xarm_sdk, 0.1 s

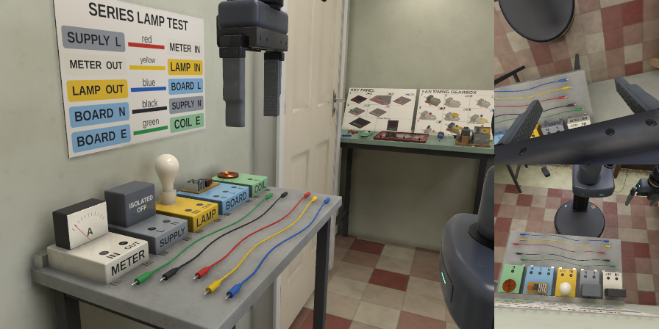R 416 200 311, 0 -1 -100, 0 100 -1, 110. Base. Camera 234 662 356, 37 -90 -22, -92 -39 0
arm.set_servo_cartesian([415.6, 200.0, 310.9, -179.7, 0.0, -180.0])
arm.set_gripper_position(850)
base.move(0.0, 0.0, 0.0)

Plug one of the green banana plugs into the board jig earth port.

arm.set_servo_cartesian([415.7, 197.7, 311.6, -179.8, 0.0, -180.0])
base.move(4.5, -47.1, -1.9)
